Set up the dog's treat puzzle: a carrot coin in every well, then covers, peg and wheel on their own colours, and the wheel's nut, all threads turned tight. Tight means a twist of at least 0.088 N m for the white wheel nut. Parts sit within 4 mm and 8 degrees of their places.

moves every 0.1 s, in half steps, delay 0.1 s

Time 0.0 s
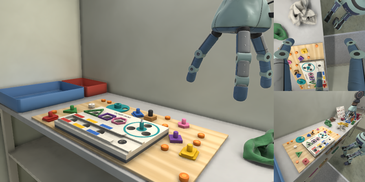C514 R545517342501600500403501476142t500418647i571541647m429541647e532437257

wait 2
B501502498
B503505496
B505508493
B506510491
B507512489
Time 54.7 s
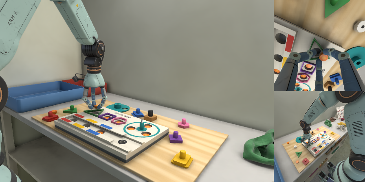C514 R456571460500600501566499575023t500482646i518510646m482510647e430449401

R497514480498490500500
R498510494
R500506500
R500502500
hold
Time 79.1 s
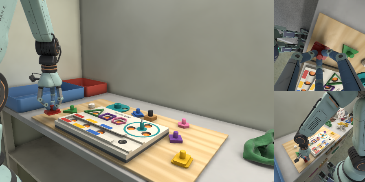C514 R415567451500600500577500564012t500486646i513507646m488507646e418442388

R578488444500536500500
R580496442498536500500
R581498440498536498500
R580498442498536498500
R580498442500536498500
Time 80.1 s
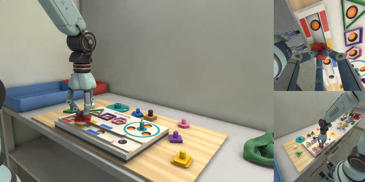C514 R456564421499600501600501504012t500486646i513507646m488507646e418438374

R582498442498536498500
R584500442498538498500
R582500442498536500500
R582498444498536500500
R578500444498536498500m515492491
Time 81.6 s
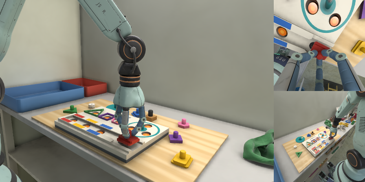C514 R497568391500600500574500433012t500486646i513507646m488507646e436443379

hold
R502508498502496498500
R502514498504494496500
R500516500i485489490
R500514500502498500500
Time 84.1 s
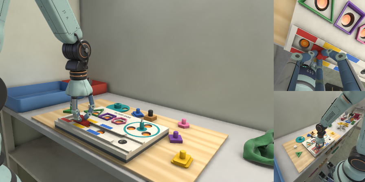C514 R448571430502600503576500435012t500486646i513507646m489507646e421440380

R459502533500500502500
R470502524
R479502516
R489502509
hold
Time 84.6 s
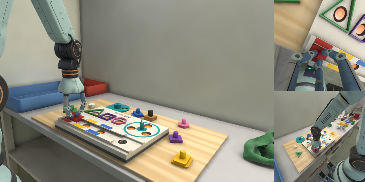C514 R439571437501600502576501436012t500486646i513507646m489507646e421441383

R502502500500500500500i484490490m514492492
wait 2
Rt500509495i488493493m511494494
Rt500503498i496497498m504498498
Rt500499500i501500500m499500500
Rt500497500i503501500m497501500
Rt500495500i504502500m496502500
Rt500494500i505503500m494504500
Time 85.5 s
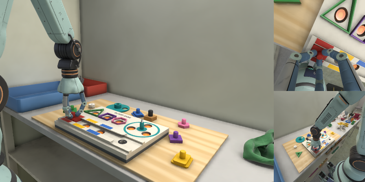C514 R439571437501600502576501436017t500483646i515508646m486508646e421441383

R500502500i503503500m495503500
hold
hold
hold
R500484500t500497500i503502500m497502500
R500466504
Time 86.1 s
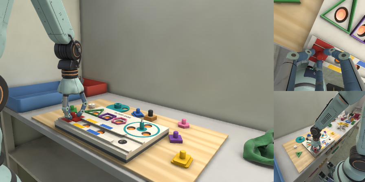C514 R439572437501600502576501436028t500478646i519511646m481511646e421441384

R492460525500502500500i502501500
R482464553
R474480578498502502500
R469498594498502502500
R467510600498504502500
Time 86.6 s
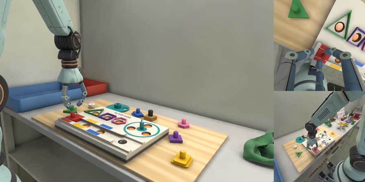C514 R436563448501600502576500434034t500475646i521512646m478513646e420441384

R467514598
R469516592
R474518580502502500500
R479524565500504500500
R485526547
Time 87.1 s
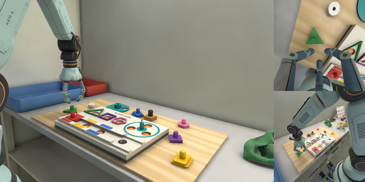C514 R428567473501600500574500433034t500475646i521512646m478513646e421449405

R492524527502502502500
R497518510
R500512500
R500506500500500500500
hold
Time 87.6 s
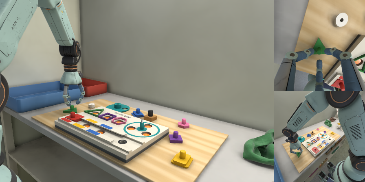C514 R426573479500600500573500431034t500475646i521512646m478513646e421454412

hold
hold
R500512498
R500524498t500504500i496498500m504498500
R500526500
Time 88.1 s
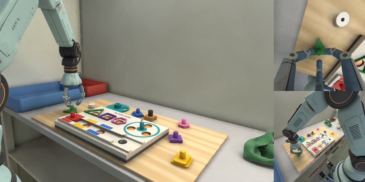C514 R426575479500600500573500431034t500475646i521512646m478513646e421455413

R500520500t500504500i496498500
R500510500t500504500i496498500m504498500
Rt500504500i496498500m504498500
Rt500504500i496497500m504498500
Rt500504500i496497500m504497500
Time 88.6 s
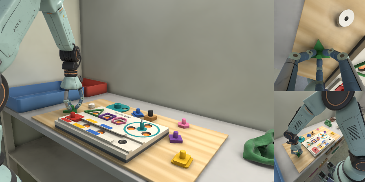C514 R426578479500600500573500431020t500482646i515509647m484510646e422456415

Rt500504500i496497500m504497500
Rt500502500i498499500m504497500
Rt500504498i494497497m505497497
R500502500t500508496i488493493m511494493
Rt500512493i483490489m516491489
Ri484491490m515491491
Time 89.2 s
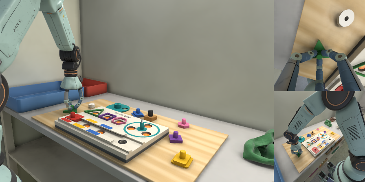C514 R426578479500600500573500431013t500485646i512507646m487508646e422456415

R500490500500504500500
R502474498500508500500i485491491
R515460491500512500500
R538452477500520500500
R561456462500524500500
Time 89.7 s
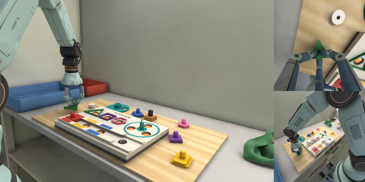C514 R428572478500600500567500426013t500485646i512507646m488507646e422454412

R580470452500526500500
R588484448498526500500
R586492450498526500500
R573498457500526500500
R561502464500526498500
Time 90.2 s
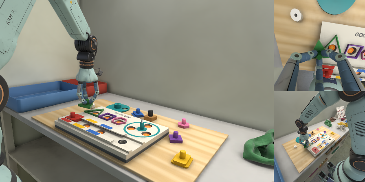C514 R449566465499600500548501412013t500485646i512507646m488507646e427449401

R544506473498522498500
R523510486498516498500
R510510495500510500500
R504506498500504500500
hold
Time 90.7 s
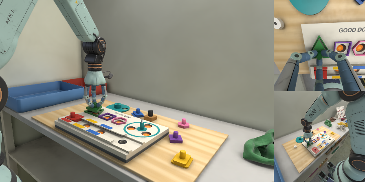C514 R458568460500600500533501406013t500485646i512507646m488507646e430449399

hold
hold
R498508500500498498500
R498516498502498496500
R500518498
R500514500
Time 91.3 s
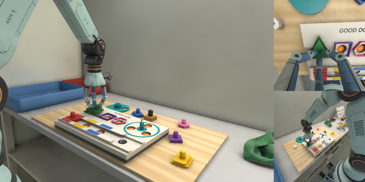C514 R457570460501600501534500406013t500485646i512507646m488507646e430449400

R500508500
R500502500
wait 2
Rt500506498i492495496m507496497
Rt500499500i499500500m501500500
Rt500498500i502501500m498501500
Rt500496500i503502500m497502500
Rt500496500i504502500m496502500
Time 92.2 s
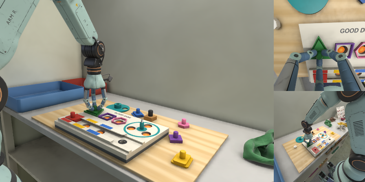C514 R457572460501600501534501406016t500483646i514508646m486508646e430449401

hold
Ri503502500
Rt500499500i502502500m498501500
Ri502501500
Rt500499500
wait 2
R502482500t500496500i503502500m497502500
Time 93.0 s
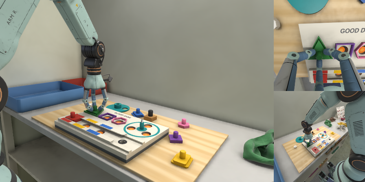C514 R457572460501600501534501406026t500479646i519510646m482511646e430449401

R508466499
R534464495
R567470491500502500500
R593482487
R603494486498502500500
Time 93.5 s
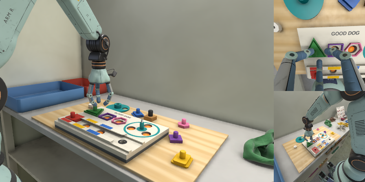C514 R465565459501600501533501406033t500475646i521512646m479512646e431448398

R607502486
R609504486500502500500
R611504484
R609504486
R607504486500502500500
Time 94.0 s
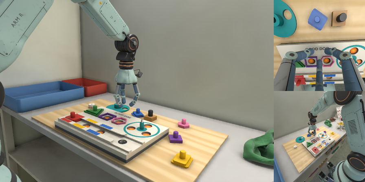C514 R494564454500600501532501405034t500475646i522512647m479512646e443455401

R607504486
R609504484
R609504484500502498500
R609504486
R607504486
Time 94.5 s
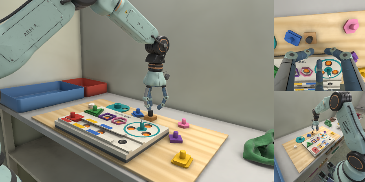C514 R524565450500600501530501405034t500475646i522512647m479512646e459467404

R603506486
R593510487500502500500
R575516491
R557520494500502498500
R532520496
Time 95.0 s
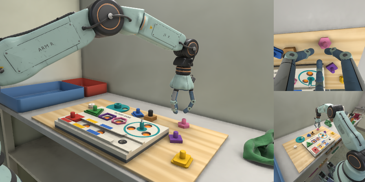C514 R550568446499600500529501404034t500475646i522512647m479512646e476486404

R514520497
R504512500
R500506502
R500502502
hold
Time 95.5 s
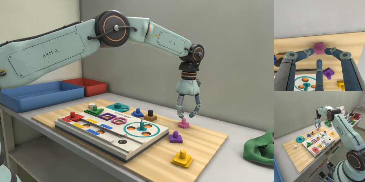C514 R554572446500600500529500404034t500475646i522512647m479512646e479492405

hold
R500514498
R498526496t500503500i496498500m503498500
R498528498
R500520500t500503501i496498500m503498501
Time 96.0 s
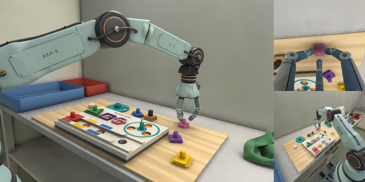C514 R554576445500600500529500404031t500476646i520512647m480512646e479493405

R500512500t500503501i496498500m504498500
Rt500504500i496498500m504498500
Rt500505500i496497500m505497500
R500500500t500505500i496497500
Rt500505500i496497500m504497500
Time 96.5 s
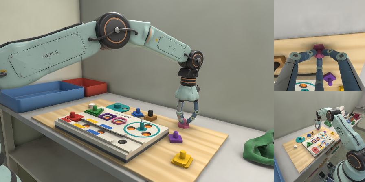C514 R554578445500600500529500404018t500482647i514508647m485509647e479493405

Rt500505500i495498500m505497500
Rt500503498i495498497m505497497
Rt500508495i489494493m511494493
R500498500t500512493i484491489m516491489
R498484500t500513494i484491490m516491490
R494468500t500512494
R472456496
